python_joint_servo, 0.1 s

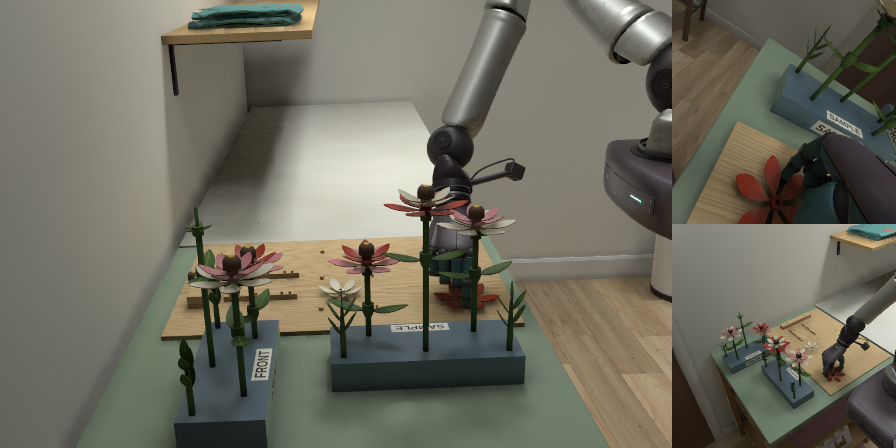R joints 57 61 40 117 -1 26 -107, 372 -12 25, -7 1 -100, 18 98 0, 33, tips 15 14 124, 15 80 125, 6 44 74, -10 40 66, -21 39 60. Torso joints 712. Base. Camera 572 1075 532, 0 -94 -33, -100 1 -4
arm.servo_j([0.991, 1.060, 0.690, 2.046, -0.024, 0.460, -1.861])
arm.gripper.move(0.033)
arm.move_thumb(0.015, 0.014, 0.124)
arm.move_index(0.015, 0.080, 0.125)
arm.move_middle(0.006, 0.044, 0.074)
arm.move_ring(-0.010, 0.040, 0.066)
arm.move_little(-0.021, 0.039, 0.060)
torso.move(0.712)
base.move(0.000, 0.000, 0.000)

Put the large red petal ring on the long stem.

arm.gripper.move(0.023)
arm.move_thumb(0.015, 0.024, 0.124)
arm.move_index(0.015, 0.071, 0.125)
arm.move_middle(0.006, 0.043, 0.073)
arm.move_ring(-0.010, 0.041, 0.066)
arm.move_little(-0.021, 0.039, 0.059)
